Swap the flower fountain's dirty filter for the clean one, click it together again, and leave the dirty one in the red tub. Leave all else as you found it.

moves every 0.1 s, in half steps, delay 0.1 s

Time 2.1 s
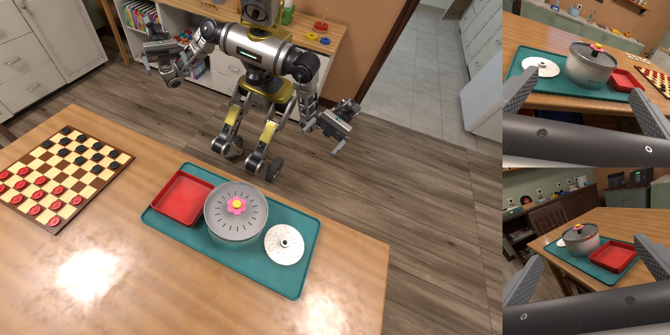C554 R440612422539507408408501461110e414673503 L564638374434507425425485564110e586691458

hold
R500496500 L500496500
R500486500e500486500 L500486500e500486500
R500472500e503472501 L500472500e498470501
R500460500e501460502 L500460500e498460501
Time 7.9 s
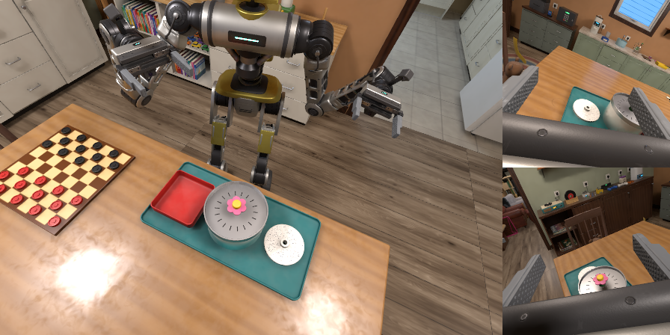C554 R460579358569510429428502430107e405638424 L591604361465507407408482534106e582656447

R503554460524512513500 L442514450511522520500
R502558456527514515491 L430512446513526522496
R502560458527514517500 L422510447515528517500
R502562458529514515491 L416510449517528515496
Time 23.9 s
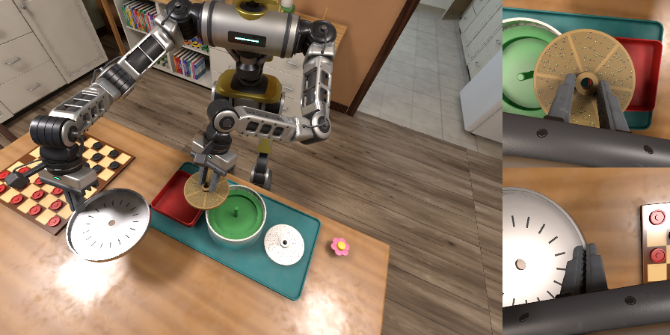C554 R400643310488593464405500530003e405612400 L476641331480593470418500557027e551616369

L423522535500514502500
L441542526500508500500
L461562517500504500500
L480572509
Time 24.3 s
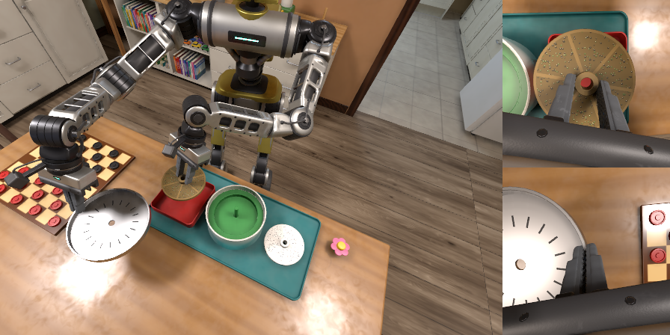C554 R400643310488593464405500530003e405611400 L459646339477593472423500564027e539616372

L494570504
L498554502
L500536502
L500518500
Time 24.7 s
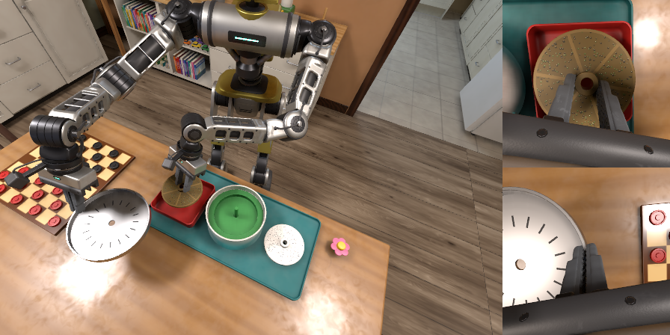C554 R400643310489593464405500530003e405611400 L457661340477593473424500565027e538622375

hold
hold
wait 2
L502506500
L502518500
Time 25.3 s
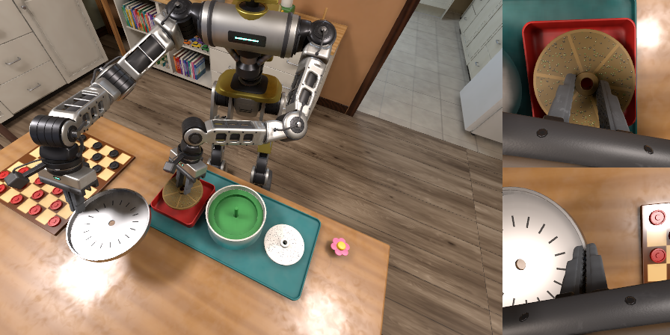C554 R400643310489593464405500530003e405611400 L457663340476593473424500565027e538623376

L502532500
L502540500
L500540500
L500532500
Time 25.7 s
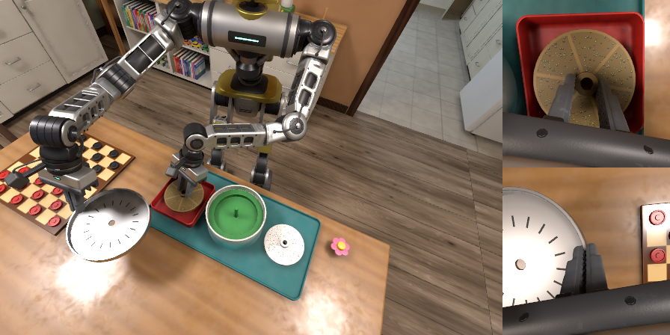C554 R400643310489593464405500530003e405611400 L457669340477593473424500565027e538625377

L500518500e498514510
L500508500e498510506
hold
L500500500498500500523
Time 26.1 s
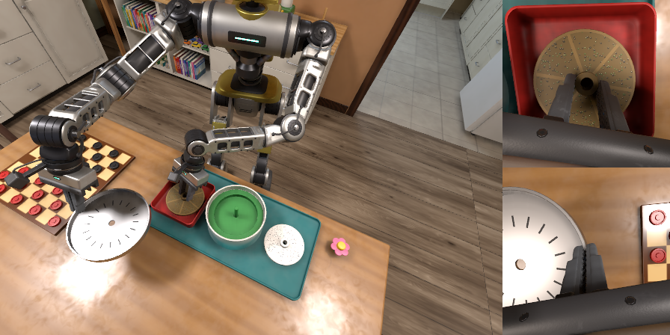C554 R400643310489593464405500530003e405612400 L457674340476593473424500565027e538627378

L500500500
hold
hold
hold
hold
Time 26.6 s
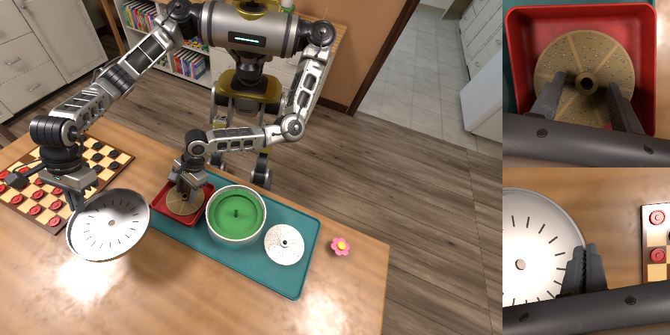C554 R400643310489593464405500530003e405612399 L457674340476593472424500565050e538627378

L500482500
L502460500
L510432496
L520416491
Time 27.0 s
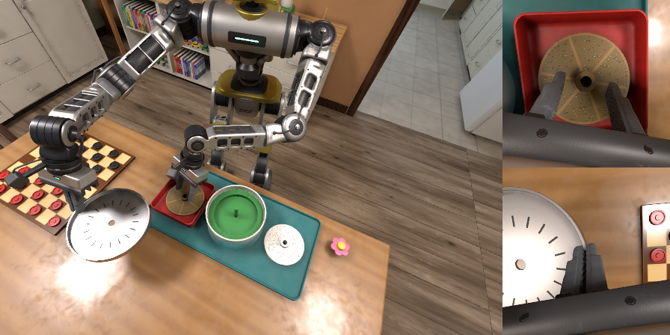C554 R400643310489593464405500530003e405612399 L457668339476593472424500565050e539626377

L535414483
L551422476502498500500
L569440469502492500500
L583460463500486500500
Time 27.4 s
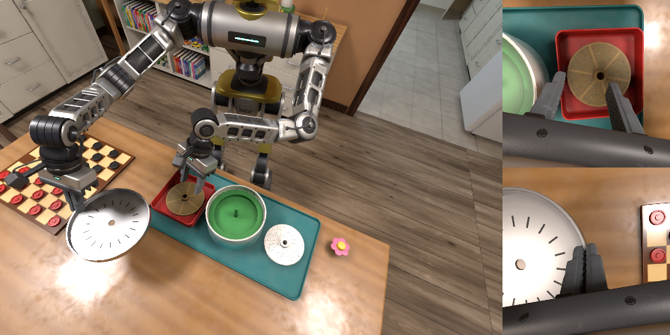C554 R400643310489593464405500530003e405612400 L467650335476593472423500564050e545620372

L591478459500480500500
L594490457500478500500e562504500
L596498456500480498500e562508504
L597500458500482498500
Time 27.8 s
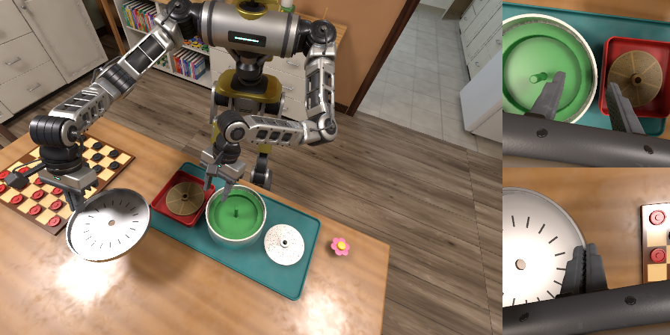C554 R400643310489593464405500530003e405611400 L487646326481593468414500552050e559619370

L597500458502484500500
L596500456500484500500
L596502456500484500500
L594502457500482500500
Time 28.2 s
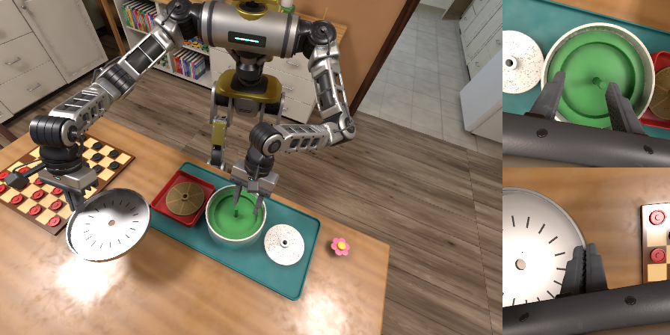C554 R400643310489593464405500530003e405612399 L509646317485593467408500540050e573619371

L593506459500480500500
L589514463500480500500
L581532465500484498500
L569550469500492498500
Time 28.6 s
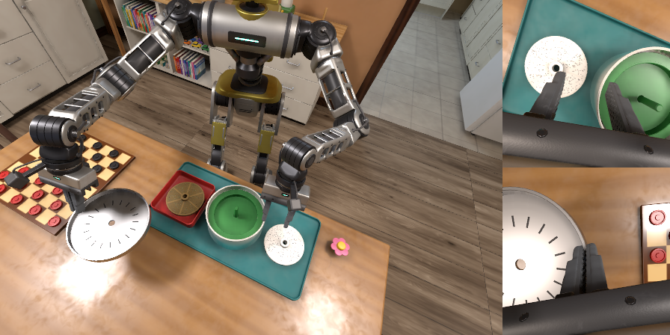C554 R400643310489593464405500530003e405612399 L529648308490593465404499527050e584618374

L551568478500496500500
L533578485
L518564493
L506542498
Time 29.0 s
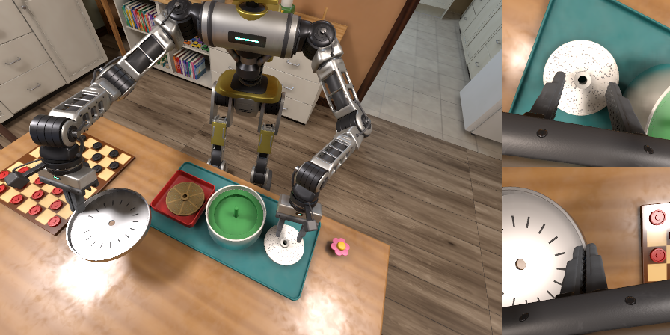C554 R400643310489593464405500530003e405612400 L539664303491593465403500524050e588621378

L502520500
L500506500
hold
hold
L498506502
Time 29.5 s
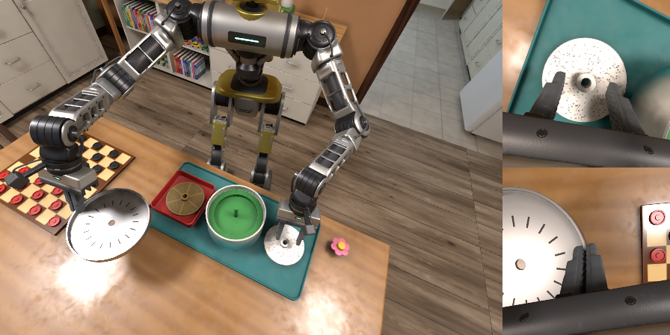C554 R400643310489593464405500530003e405612399 L539667303491593465403500524050e588623379

L498514502
L498522504
L498528504
L498526502
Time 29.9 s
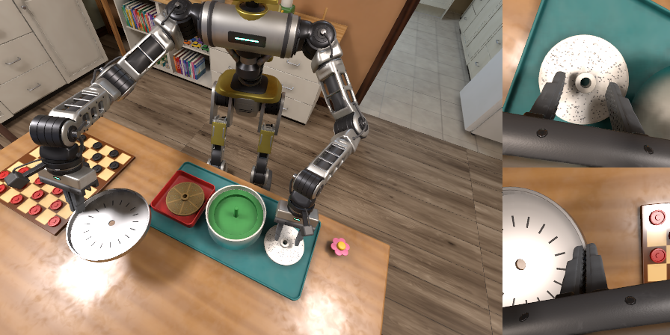C554 R400643310489593464405500530003e405612399 L539671303491593465403500524050e588624380

L498522500
L500516502
L500510502
hold
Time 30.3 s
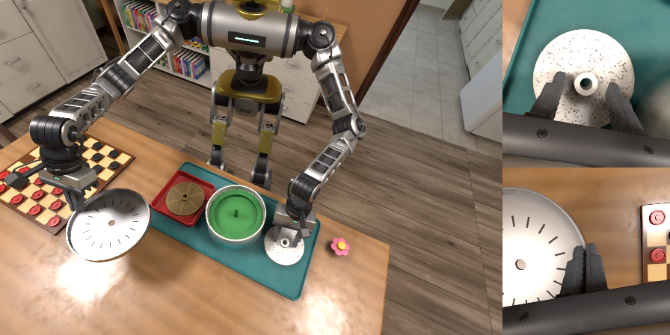C554 R400643310489593464405500530003e405612399 L539676304491593465403500524050e587626380

hold
L500498500500500500460
L500498500500500500460
L500498500500500500460
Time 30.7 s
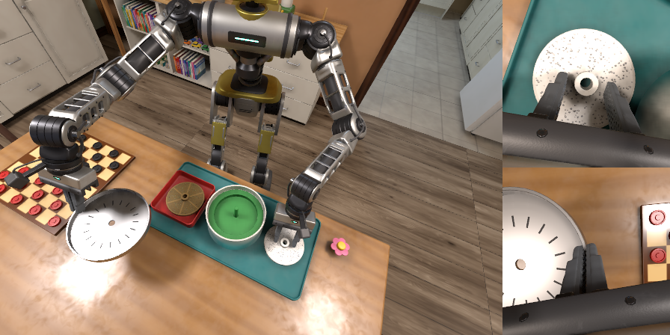C554 R400643310489593464405500530003e405612399 L539676304491593465403500524030e587626381

L500500500500500500490
L500500500500500500490
L500500500500500500490
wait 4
L500482500
L500458500e502492496
L500428498
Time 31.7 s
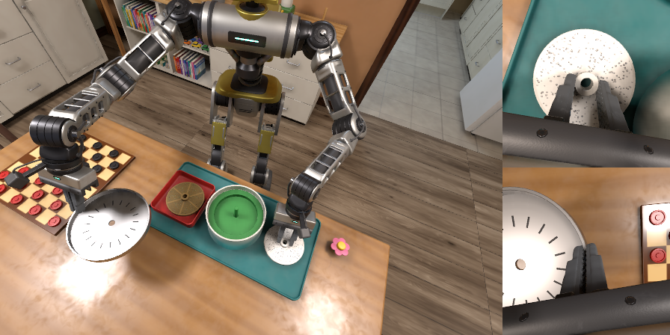C554 R400643310489593464405500530003e405612399 L539674304491593465403500524027e588625380

L498408500
L496398502
L488400506500502500500
L467416515500506500500
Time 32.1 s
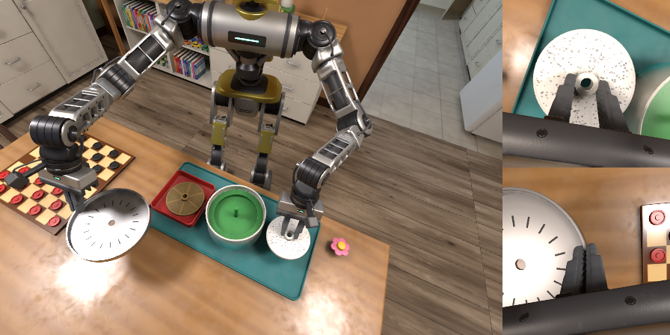C554 R400643310488593464405500530003e405612400 L538656304491593465403500524027e589620377

L443436524500510500500
L421462535500514500500
L407484541500516500500
L404496544502516500500
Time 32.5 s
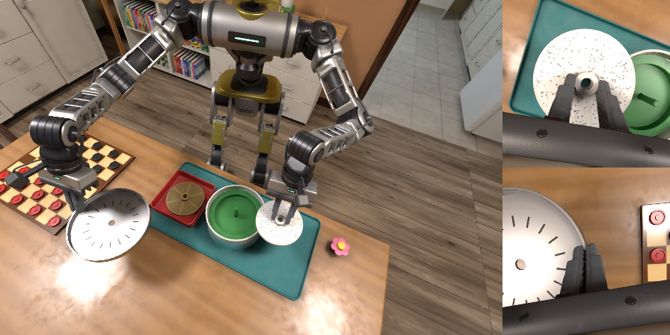C554 R400643310488593464405500530003e405612399 L526641309489593465405500531027e584615373

L406502543502518500500
L417510537500516500500
L433518530500512502500
L459524520500506502500
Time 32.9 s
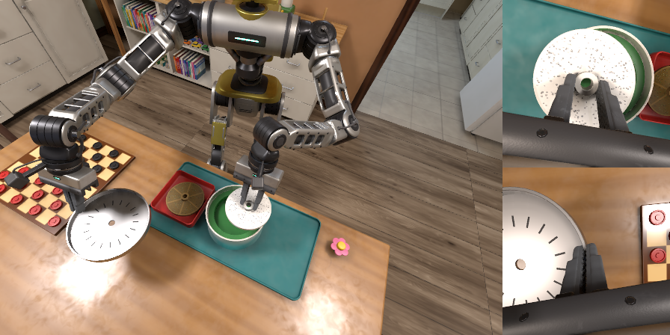C554 R400643310488593464405500530003e405612399 L506642318485593467410500543027e573616370

L482522509
L494514502e494512506
hold
L500500500
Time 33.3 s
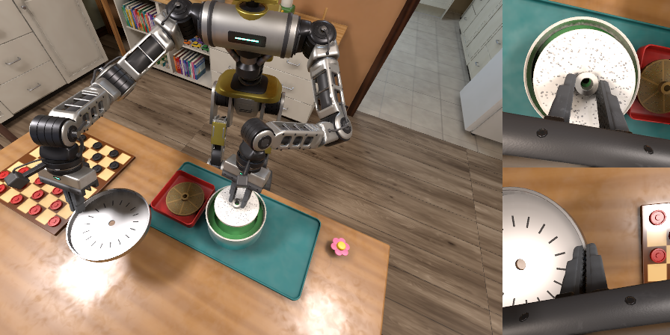C554 R400643310489593464405500530003e405611400 L500646321483593468411499545027e570619371

hold
hold
L500502500
L500506500
L500512500
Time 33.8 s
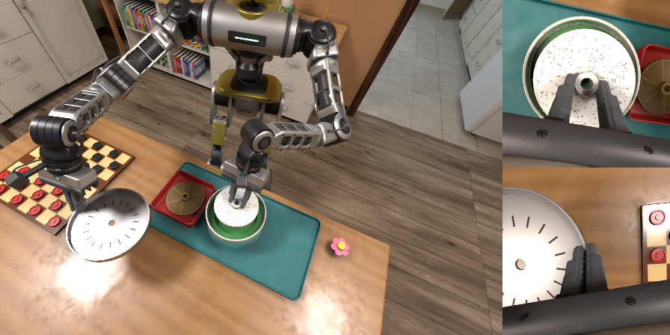C554 R400643310489593464405500530003e405611400 L500646321483593468411499545027e569619371

L502518500
L502524502
L500530502
L500538500
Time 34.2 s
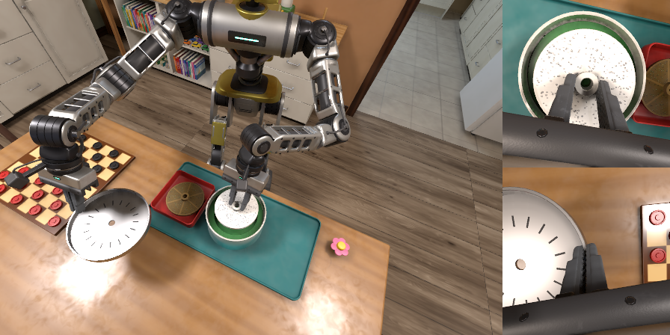C554 R400643310489593464405500530003e405611400 L500651321483593468411499545027e570621372

L500542500
L500538500
L500528500
L500520500
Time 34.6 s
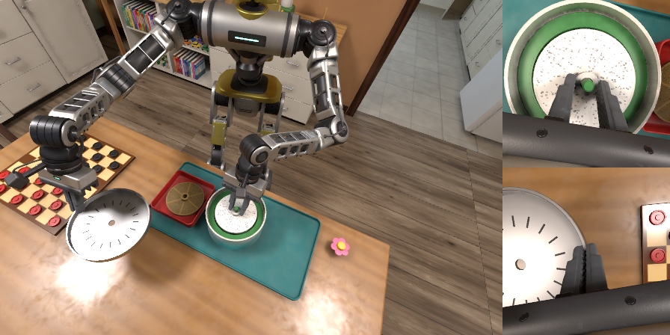C554 R400643310489593464405500530003e405611400 L500659321483593468411499545027e570624374

L500510500
hold
L500500502500500500524
hold
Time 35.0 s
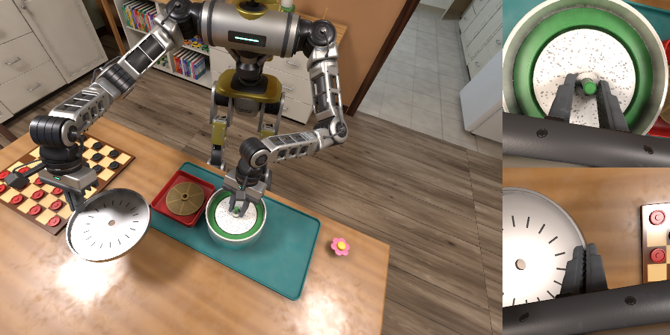C554 R400643310489593464405500530003e405611400 L500662321483593468411499545027e570625375

hold
hold
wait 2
R518498501500496498500 L500482500
R538498503500492498500 L502460500
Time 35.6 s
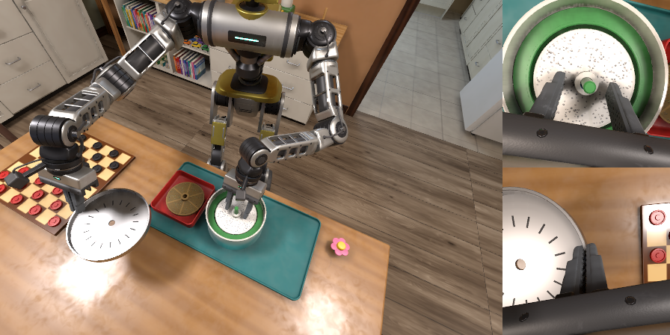C554 R400643310489593464404500530003e405611400 L500661321483593468411500545051e570625375

R564500504500488498500 L506434498
R586500507500484498500e520524495 L514420495
R598498506500482498500 L536428491500496500500
R602498506500482496500 L562450486500492500500
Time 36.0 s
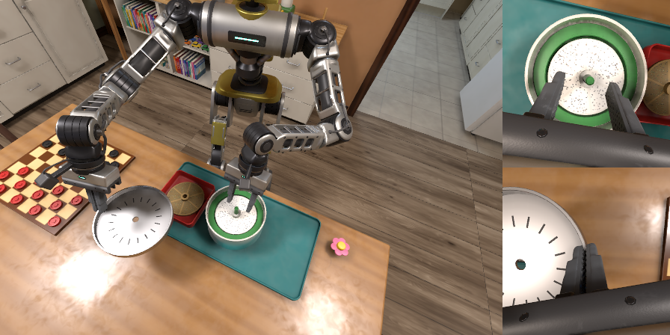C554 R416643311493593463402500519003e408615399 L503646320483593468411499545051e571620372

R602500506500480496500 L583474479500488500500
R602498506500480498500 L597492474500486500500
R602498508500480498500 L601502474500486500500
R602498508500482496500 L601506474500486500500e555502524
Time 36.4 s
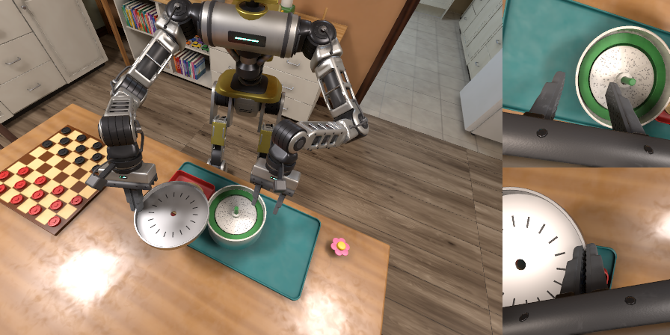C554 R439643313500593462400501504003e414618397 L522641315486593466407499536051e582616373

R602500508500482496500 L601508476500488498500
R600498506498480498500 L601512476500486498500
R598498506498480498500 L601514476500486500500
R592502507500482496500e549506484 L599516474500486500500
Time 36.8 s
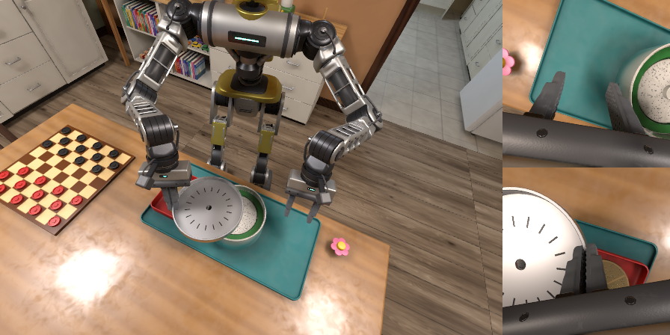C554 R461643314506592462401502490003e422619393 L544644310490593465403500526051e595616379

R576510505500484496500 L599520474500484500500
R558520504500488498500 L599522476500484500500
R534522503 L595526479500484498500
R514518501 L589532479500484498500
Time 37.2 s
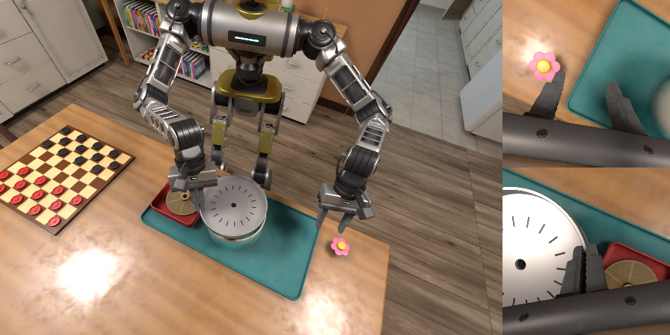C554 R477646315511592463402503479003e431620391 L566648305494593464401500515051e604615385

R504510502 L571546481500486500500
L552558488500488500500
L530552493500490500500
L512538498
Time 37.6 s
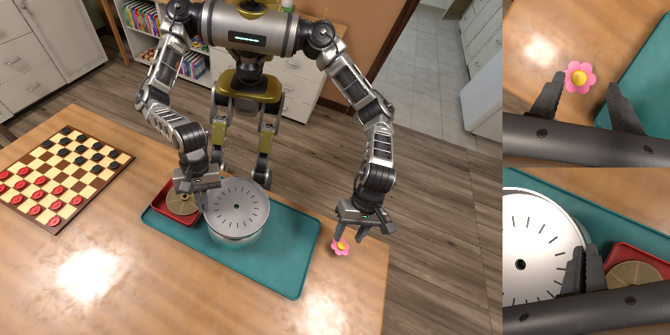C554 R478648316511592463402503479003e432622391 L581659301498593464400500505051e607616388

L502518500498498498500
L500506500
L500500500500500500500
hold
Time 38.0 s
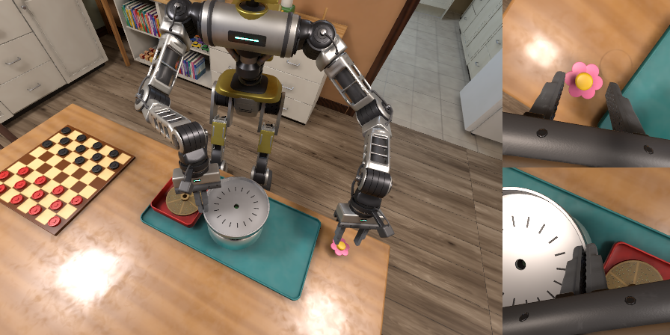C554 R478648316511592463402503479003e432621391 L582663301499593464400500503051e606617389

R500500500
R500502500500500502500 L498506500
R500506500500500506500 L498514500
R502512500 L500524500
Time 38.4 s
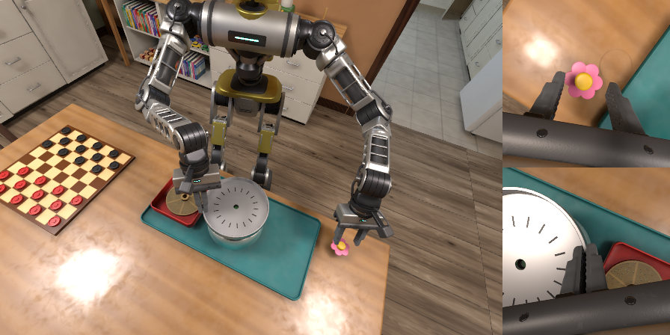C554 R477648316509593463402502479003e432621391 L581664301499593464400500503051e606617389

R502516500500500502500 L500528502
R500516500 L500528502
R498512500 L500524500
R498512500500500496500 L500516500
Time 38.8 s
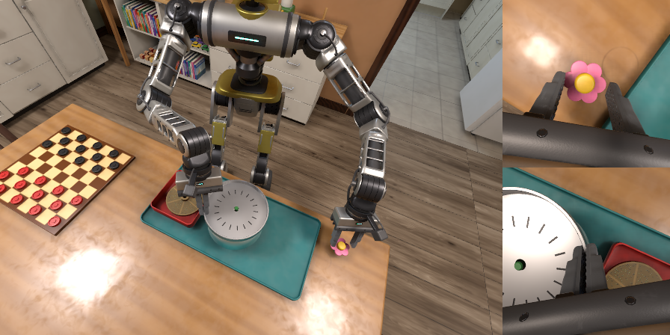C554 R478652315507593463402499479003e433622391 L581670301499593464400500503051e605619389

R498512500500500494500 L500508500
R498512500500500494500
R498510500500500494500
hold
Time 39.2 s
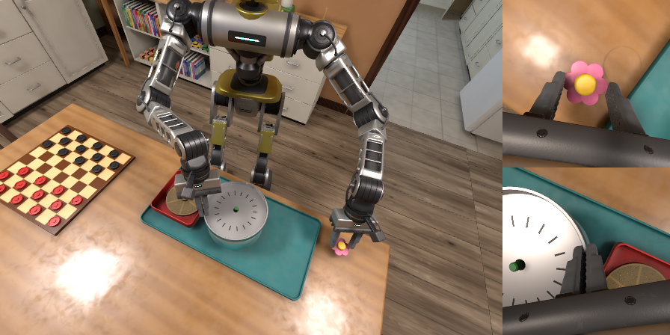C554 R477655316511592463402503479003e432624392 L581671301499593464400500503051e605620389

hold
L500500500500500500460
L500500500500500500460
L500500500500500500460
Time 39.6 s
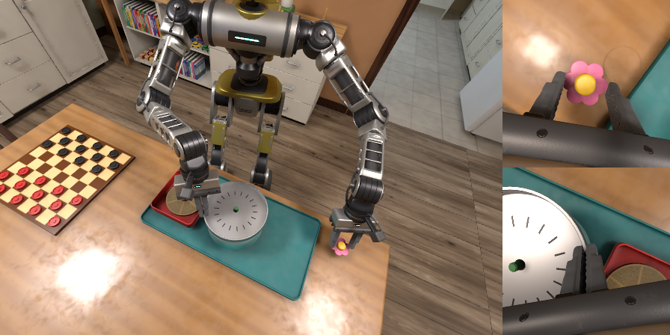C554 R477655316512592463402504479003e432624393 L581671301499593464400500503036e605620389

L500500500500500500476
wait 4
R500502500500500502523 L498484500
L494464502
L480442505500502500500
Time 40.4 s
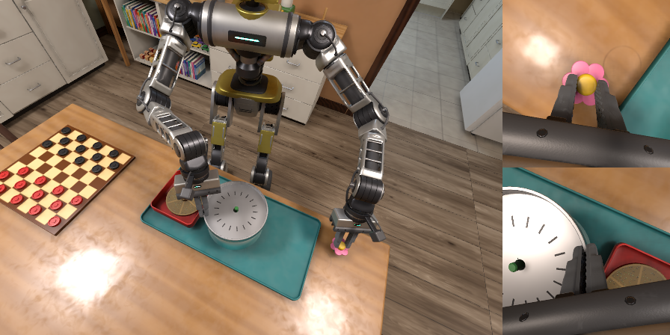C554 R477655316511592463402503479008e432624393 L581670301499593464400500503023e605620389

R500498500500500498500 L462428509500504500500
R500488500 L442430512500508500500
R500476502 L429438517500514500500
R498458502 L421446519502516500500
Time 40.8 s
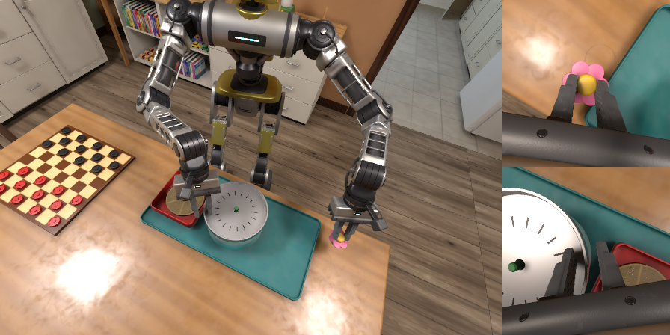C554 R477654316511592463402504479026e431624392 L573656303498593464400500506023e606616387

R494442506500500500503 L417448519502514500500
R485440515 L413450519500514500500e467500473
R473444523500500502510 L413450521500516500500
R461454533e456484508 L413454521500516502500
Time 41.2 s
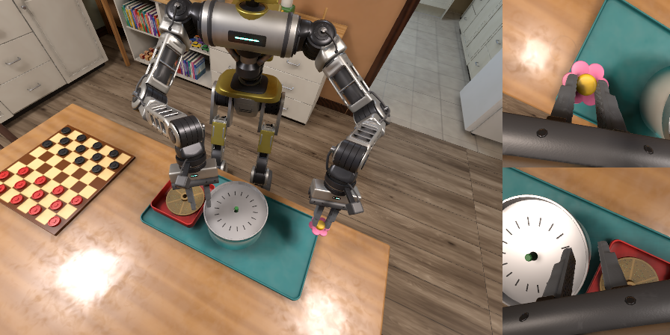C554 R476643317511592463402503479029e429620391 L555644307494593464402500518023e600615382

R454464544500500502508e445486516 L411460521500516502500
R448478548500500504500e441492522 L405470521500516500500
R450486546502500504503e439488526 L403478522500514500500
R461490535e453488522 L403486524500512500500
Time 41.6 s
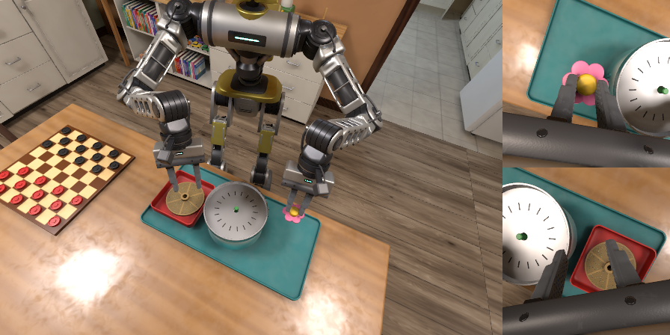C554 R466634326509592463402501479047e418617394 L535635312489593465405500530023e590613375

R477494525e473494515 L403492524500514500500
R488500512 L405498523500514502500
R496500502 L409504521500514502500
L425518517500512500500
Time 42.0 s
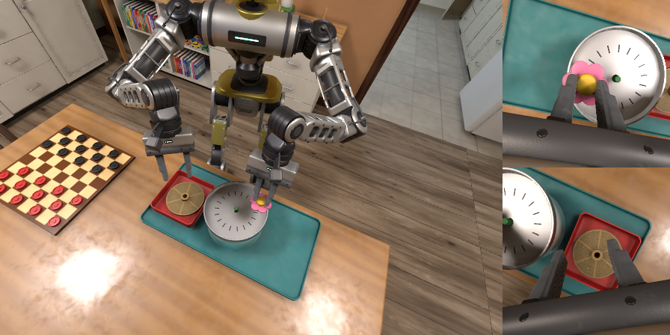C554 R460633332508593463402500479050e411616398 L513633317486593467408500539023e577613370

L446530514500508500500
L470530509
L488524504
L498512500
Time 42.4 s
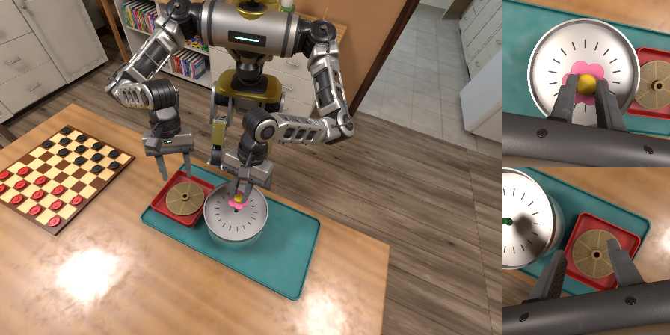C554 R460633332508593464402501479050e411616398 L501638321484593468411500545023e569615369

L500504500
hold
L500500500
hold
L500504500
L500508500
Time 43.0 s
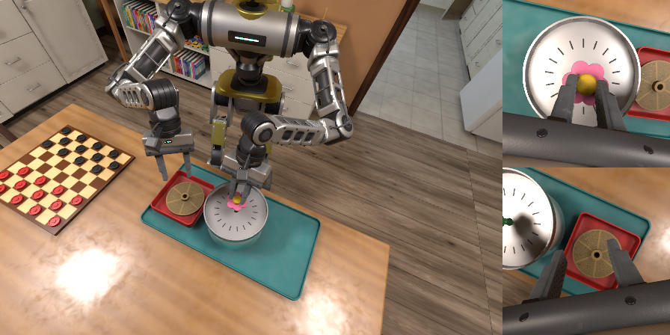C554 R460633332508593464402501479050e411616398 L500640321483593468411500545023e569615369

L500514500
L500518500
L500520500
L500520500
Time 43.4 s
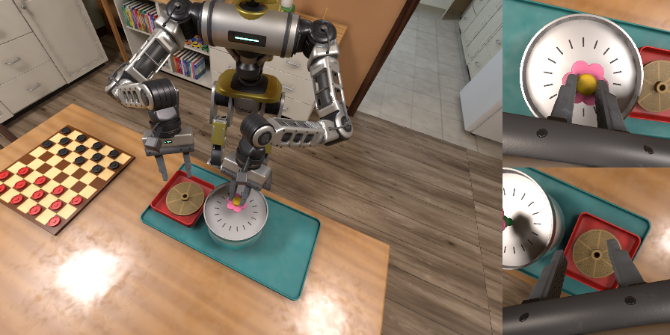C554 R460633332508593464402501479050e411616398 L500643321483593468411500545023e569617370

L500520500
L500520500
L500516500
L500518502
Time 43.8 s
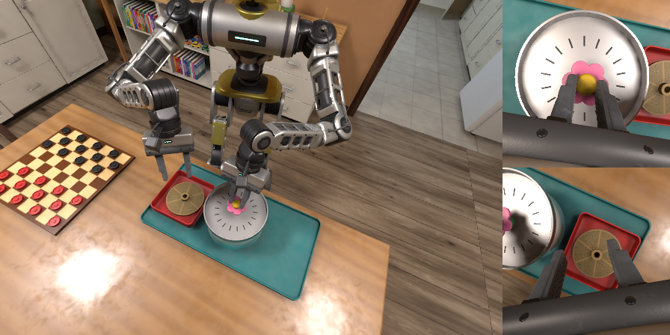C554 R460633332508593464402500479050e411616398 L500646320483593467411500545023e570618371

L500512502
L502502502
L502496502
L500490502
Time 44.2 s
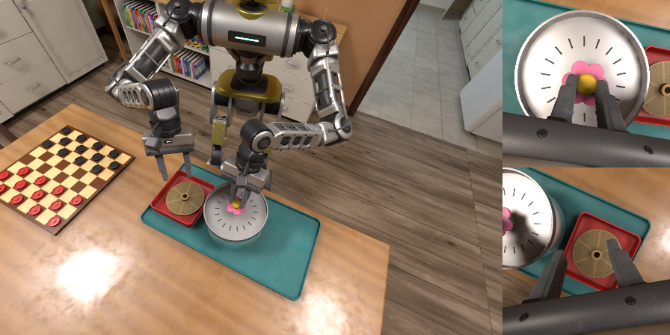C554 R460633332508593464402501479050e411616398 L500646320483593467411500545023e570618371

hold
hold
L500492502500500500527
L500494500
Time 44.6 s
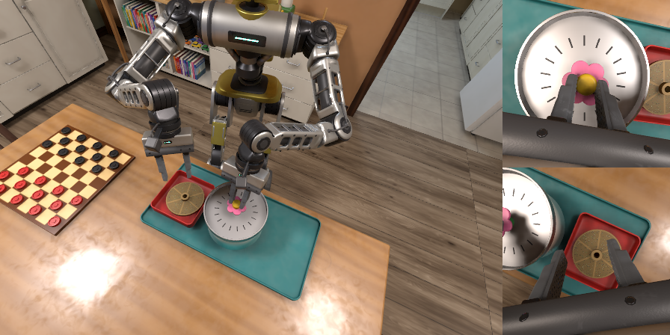C554 R460633332508593464402501479050e411616398 L500646320484593468411500545023e569618371

hold
L500500500
L500490500
L502476502
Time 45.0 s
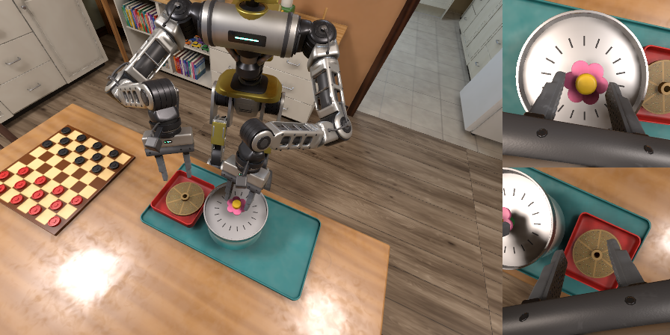C554 R460633332508593464402501479050e411616398 L500646321484593468411500545050e569618370

L506458504
L516446509e506486494
L533448521500496500500e524484497
L551458532502494500500e550474500
